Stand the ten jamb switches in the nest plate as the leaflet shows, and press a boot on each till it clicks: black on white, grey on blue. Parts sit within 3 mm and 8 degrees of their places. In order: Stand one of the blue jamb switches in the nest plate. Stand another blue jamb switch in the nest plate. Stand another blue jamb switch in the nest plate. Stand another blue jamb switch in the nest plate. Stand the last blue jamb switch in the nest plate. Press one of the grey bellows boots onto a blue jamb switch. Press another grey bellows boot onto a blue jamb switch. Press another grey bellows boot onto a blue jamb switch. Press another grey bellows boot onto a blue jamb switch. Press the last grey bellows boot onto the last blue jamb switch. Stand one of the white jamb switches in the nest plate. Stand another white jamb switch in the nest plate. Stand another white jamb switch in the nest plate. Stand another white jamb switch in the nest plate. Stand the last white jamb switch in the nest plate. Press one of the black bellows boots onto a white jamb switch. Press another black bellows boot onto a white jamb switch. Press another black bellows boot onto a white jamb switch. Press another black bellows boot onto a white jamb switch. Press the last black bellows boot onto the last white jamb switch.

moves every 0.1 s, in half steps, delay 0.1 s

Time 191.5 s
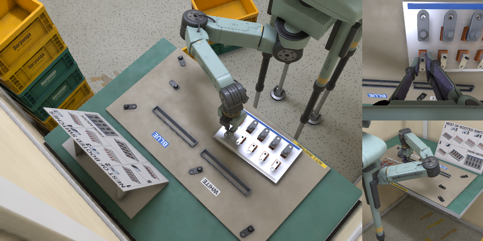C564 R517825398500600500575500434014e486778482

R500506500
hold
hold
R500504500
R500500500
R501498498
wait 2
R502498501
hold
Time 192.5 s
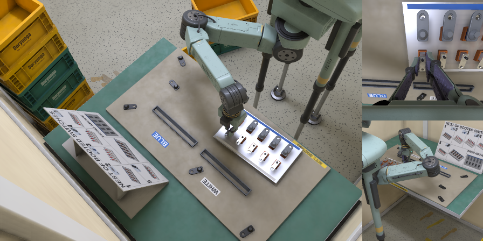C564 R517824398500600500575500434014e486778482

hold
hold
R500502500
hold
R500504500
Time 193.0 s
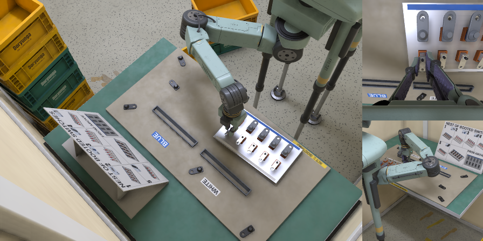C564 R518824398500600500575500434014e486778482

R500506500
hold
R498504499
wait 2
R500504500
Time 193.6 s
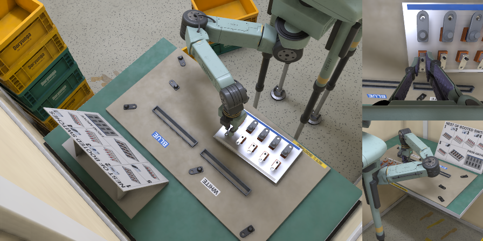C564 R518825398500600500575500434014e486778482

hold
hold
R502504501
hold
hold
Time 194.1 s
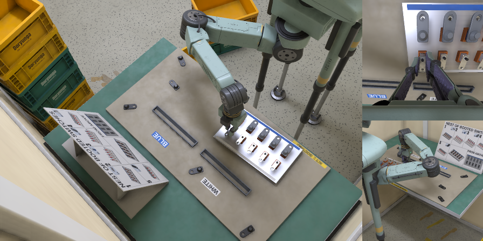C564 R518825398500600500575500434014e486778482

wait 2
R500504500
hold
R500506500
hold
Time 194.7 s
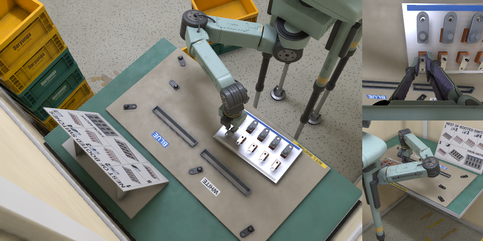C564 R518826399500600500575500434014e486779482

hold
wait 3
R498502499
R498504499
hold
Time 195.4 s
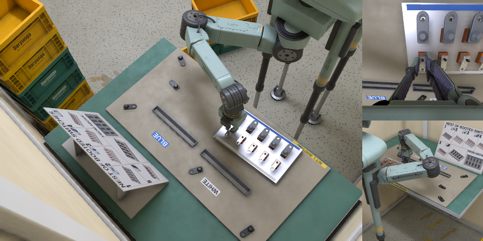C564 R518826399500600500575500434014e486779482

R500504500
R500506500
R498508499
hold
hold
R498508499500500500515
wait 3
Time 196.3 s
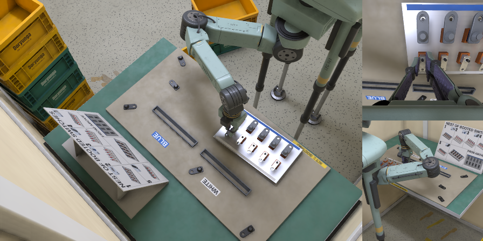C564 R518826399501600500575500434014e486779482

hold
hold
R500506500
hold
hold
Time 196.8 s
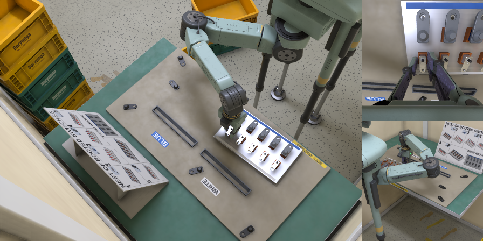C564 R518827398501600500575500434028e486780482

hold
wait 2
R500490500
R500476500
R495462501500502500500
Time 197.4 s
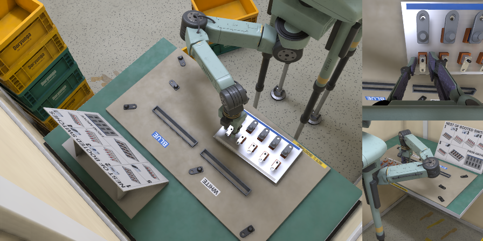C564 R518826398500600500575500434029e486779482

R486458504500504500500e507472509
R458470512500510500500e516458532
R429486521500516500500e517466550
R413496530500518500500e513490552
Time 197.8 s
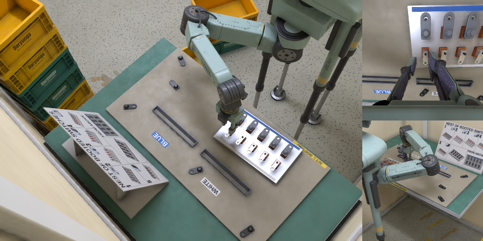C564 R514819400500600500573500432029e488773485

R412500531500518500500
R414502528499520502500
R412502527499520502500
R409502528502518501500
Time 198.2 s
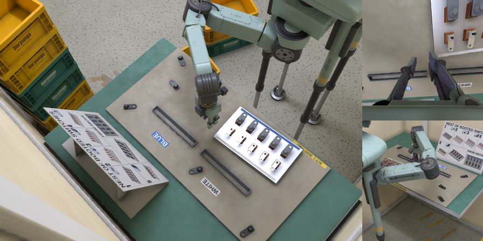C564 R495818406501600500562499422029e490773495

R411502529502518501500
R414502528501520503500
R415500526499520502500
R414500528500520500500
